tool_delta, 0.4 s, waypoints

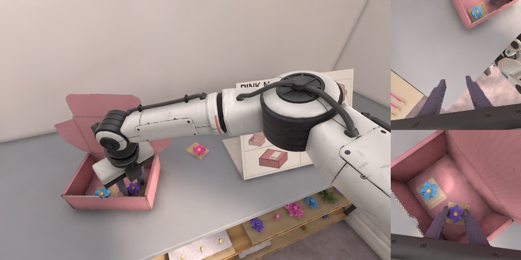R -186 475 297, -15 98 15, 72 0 69, 41. L -463 321 114, 0 100 0, 93 0 -36, 52. Base. Camera 497, 0 65 76, 100 0 0

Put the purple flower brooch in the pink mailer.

R500500500500500500511 L500500500 B500500500
